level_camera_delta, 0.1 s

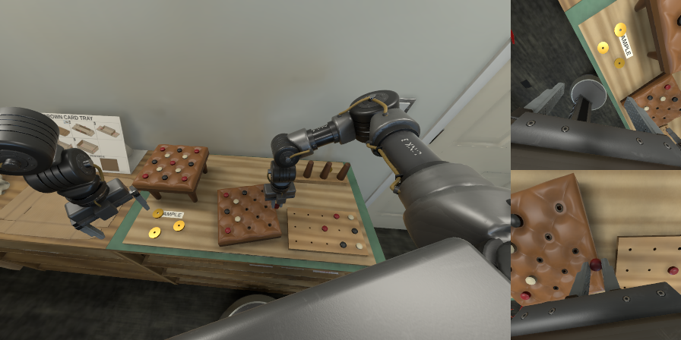R 88 638 372, 0 100 0, 99 0 12, 22. L -367 462 223, 0 100 0, 71 0 70, 110. Base. Head -16 49. Camera 746, 0 75 66, 100 0 0

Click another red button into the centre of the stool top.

R443494502500500500478 L500500500 B500500500
